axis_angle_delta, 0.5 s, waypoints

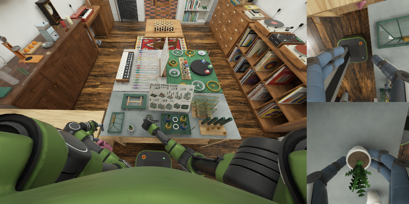R 404 58 44, 0 0 -100, -100 -5 0, 40, tips 0 -29 145, 12 29 146, -12 28 146. L 255 411 215, -14 -6 -99, 96 -26 -12, 55, tips 0 37 145, 12 -36 146, -12 -35 146. Base. Camera 99 5 986, 51 3 -86, 5 -100 0

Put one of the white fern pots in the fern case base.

right position: 0.1 -0.6 2.5; rotation: -0.07 0.10 -0.99 0.5; gripper: 2.5; thumb: 0.0 1.0 -0.2; index: 0.0 -0.9 -0.2; middle: 0.0 -0.8 -0.2
left position: 0.0 0.0 0.0; gripper: 5.5; thumb: 0.0 0.0 0.0; index: 0.0 0.0 0.0; middle: 0.0 0.0 0.0
base: 0.0 0.0 0.0
